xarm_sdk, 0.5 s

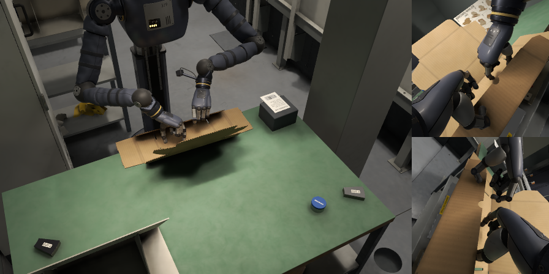R 518 -118 17, 29 -8 -95, 31 95 1, 37, tips 11 12 124, 13 83 126, 6 44 66, -10 40 59, -21 40 53. L 487 -11 43, 17 -19 -97, -85 48 -24, 25, tips 16 -20 105, 16 -76 107, 6 -43 74, -10 -41 66, -21 -39 59. Base. Camera 1567 -478 1150, -63 30 -71, 43 90 0
right.set_servo_cartesian([518.0, -118.3, 16.6, 179.2, 17.4, 161.6])
right.set_gripper_position(326)
right.move_thumb(10.7, 11.7, 124.3)
right.move_index(13.4, 83.1, 125.6)
right.move_middle(6.3, 43.8, 65.8)
right.move_ring(-9.6, 40.3, 58.6)
right.move_little(-21.4, 40.4, 53.2)
left.set_servo_cartesian([486.8, -10.6, 43.3, -165.9, -4.7, -120.6])
left.set_gripper_position(223)
left.move_thumb(16.0, -19.6, 105.5)
left.move_index(16.3, -76.3, 107.3)
left.move_middle(6.3, -43.3, 74.0)
left.move_ring(-9.7, -40.6, 66.0)
left.move_little(-21.3, -39.1, 59.5)
base.move(0.0, 0.0, 0.0)

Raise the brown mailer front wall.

right.set_servo_cartesian([518.5, -121.2, 1.9, 180.1, 16.3, 161.8])
right.set_gripper_position(425)
right.move_thumb(15.3, 4.1, 124.8)
right.move_index(14.7, 89.7, 126.0)
right.move_middle(6.3, 43.6, 70.2)
right.move_ring(-10.2, 41.0, 62.5)
right.move_little(-20.6, 39.7, 56.9)
left.set_servo_cartesian([420.8, -6.2, 75.7, -166.6, 0.3, -122.1])
left.set_gripper_position(241)
left.move_thumb(13.8, -17.2, 105.4)
left.move_index(15.7, -75.8, 107.1)
left.move_ring(-9.7, -40.6, 66.1)
left.move_little(-21.2, -39.4, 59.2)
